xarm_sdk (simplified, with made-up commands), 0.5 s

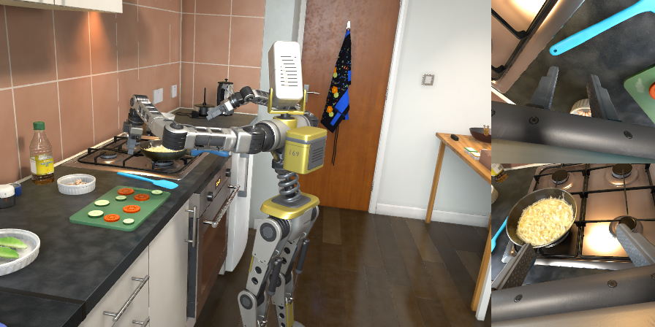R 488 -33 230, 65 55 -53, 64 -77 0, 110. L 527 417 131, 27 4 -96, -82 53 -21, 40. Base. Camera -875 1533 618, 56 -78 -29, -80 -60 6
right.set_servo_cartesian([487.8, -33.1, 229.6, -179.9, -58.0, 40.0])
right.set_gripper_position(850)
left.set_servo_cartesian([526.8, 417.1, 131.0, -167.8, 9.8, -120.5])
left.set_gripper_position(309)
base.move(0.0, 0.0, 0.0)

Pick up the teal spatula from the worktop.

right.set_servo_cartesian([487.8, -33.1, 229.3, -179.9, -58.0, 40.0])
left.set_servo_cartesian([538.4, 405.4, 69.0, -179.7, 1.6, -163.3])
